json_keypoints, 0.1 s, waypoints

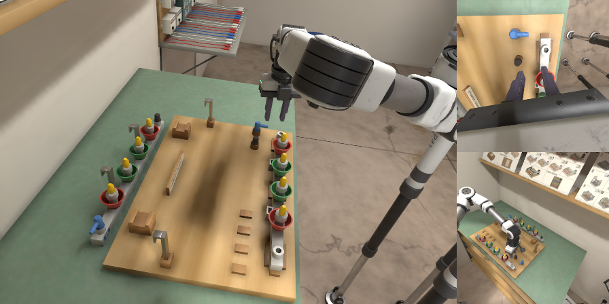R 573 -177 140, 0 0 -100, -98 -21 0, 33. Base. Camera 638 628 652, 5 -77 -64, -99 -14 9
{"arm": {"points": [572.9, -177.4, 259.6, 598.4, -171.3, 139.6, 546.8, -182.6, 139.6]}, "base": [0.0, 0.0, 0.000]}

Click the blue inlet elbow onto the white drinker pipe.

{"arm": {"points": [584.4, -195.1, 249.6, 607.4, -180.8, 129.8, 563.3, -209.8, 129.5]}, "base": [-0.8, 0.4, 0.001]}
